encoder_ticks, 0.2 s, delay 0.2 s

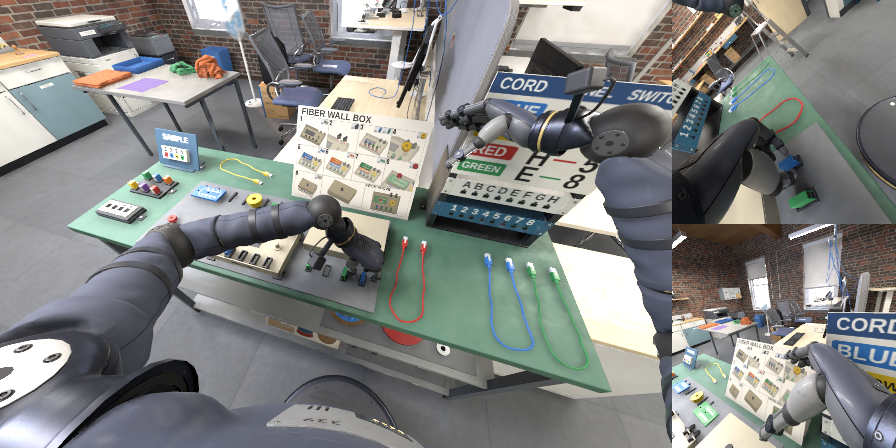R joints 56 44 -31 108 -107 58 -131, 586 -114 333, 12 75 -65, 95 11 30, 96, tips 15 -12 123, 21 106 124, 4 106 125, -13 107 122, -28 104 102. L joints 55 33 -71 109 79 -64 -29, 411 5 32, 0 0 -100, 9 100 0, 12, tips 15 -28 124, 16 -66 125, 6 -43 74, -10 -41 66, -22 -39 60. Torso joints 704. Base. Camera 126 16 562, 64 14 -76, 21 -98 0
2691,2549,1695,3279,828,2709,557,96,15,-12,123,21,106,124,4,106,125,-13,107,122,-28,104,102,2671,2426,1245,3291,2948,1316,1720,12,15,-28,124,16,-66,125,6,-43,74,-10,-41,66,-22,-39,60,704,0,0,2048

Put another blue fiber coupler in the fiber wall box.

2691,2549,1695,3279,828,2709,557,96,15,-12,123,21,106,124,4,106,125,-13,107,122,-28,104,102,2671,2426,1245,3291,2948,1316,1720,2,15,-35,124,16,-61,125,6,-43,74,-10,-41,66,-21,-39,60,704,0,0,2048
